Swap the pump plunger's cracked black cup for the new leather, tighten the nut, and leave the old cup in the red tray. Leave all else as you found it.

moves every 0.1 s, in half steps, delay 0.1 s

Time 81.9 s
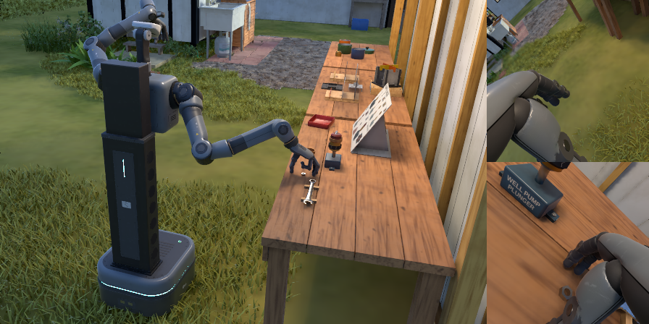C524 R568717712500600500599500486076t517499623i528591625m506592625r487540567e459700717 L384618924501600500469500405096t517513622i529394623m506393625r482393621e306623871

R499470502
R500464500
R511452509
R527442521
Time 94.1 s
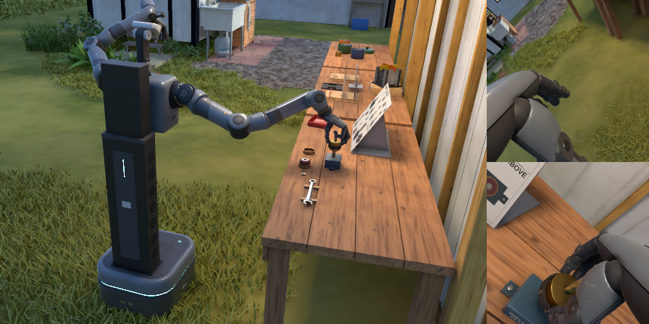C524 R605691740500600500599500486045t517514624i526575625m506576625r487540567e496673730 L384618924501600500469500405096t517513622i529394623m506393625r482393621e306622871

Rt501514498i500494499m500494499r500500497
Rt501520497i499491498m500491498
Rr500500497
R499492502t502518497i499488498m500489498r500500497
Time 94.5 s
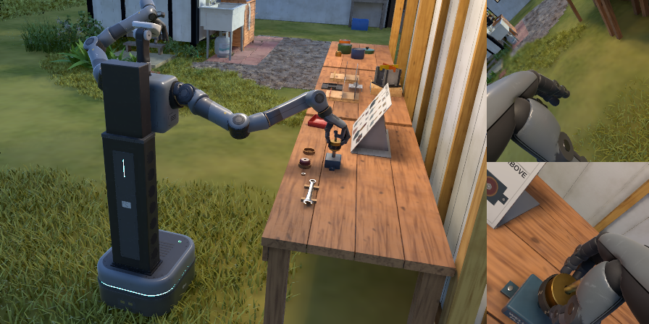C524 R605691740500600500599500486041t516517623i526574625m506575624r487540564e497673730 L384618924501600500469500405096t517513622i529394623m506393625r482393621e306622871

R499484502m500489497r500500497
R500462500t502516497i499489498m500492498r500500497
R498442499t502519497r500500497
R497432501
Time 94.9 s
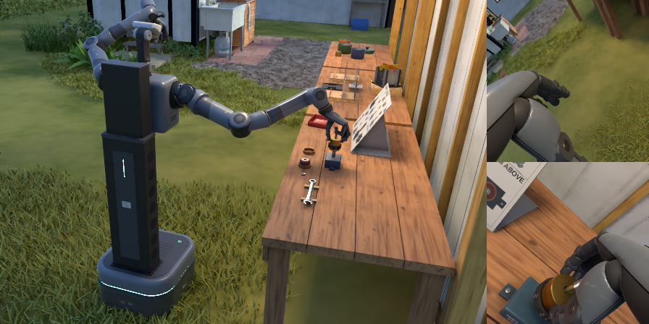C524 R605686740500600500599500486040t517516624i526573625m506573624r487540561e497672730 L384618924501600500469500405096t517513622i529394623m506393625r482393621e306622871

R497430501r500501497
R499438502
R498446503
R481454512r500501499
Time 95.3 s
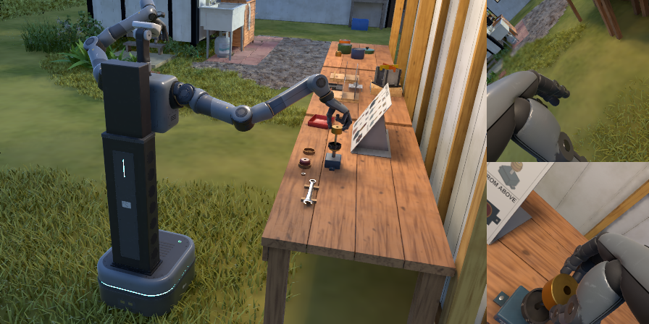C524 R605673740500600500599500486040t517517624i526573625m506573625r487541558e500665732 L384618924501600500469500405096t517513622i529394623m506393625r482393621e306622871

R460462525e490504485
R435480539e479526473
R417496551
R417522551
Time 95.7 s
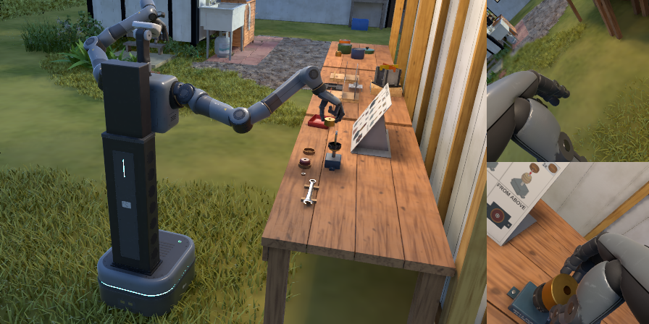C524 R595667747500600500599500486040t517517624i526573625m506573625r487542557e498666729 L384618924501600500469500405096t517513622i529394623m506393625r482393621e306623871

R423548548
R441572537
R459588527e457552482
R464598521e453550482
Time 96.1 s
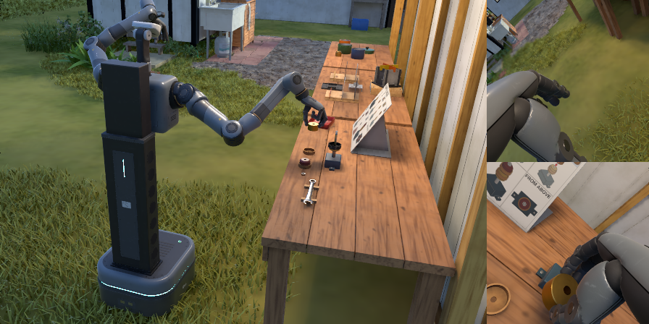C524 R580679756501600499599499486040t517517624i526573625m506573625r487542557e490680725 L384618924501600500469500405096t517513622i529394623m506393625r482393621e306623871

R466598519e452550488
R472578516502500501500e462540494
R480554511e473526495
R489528507e486512496
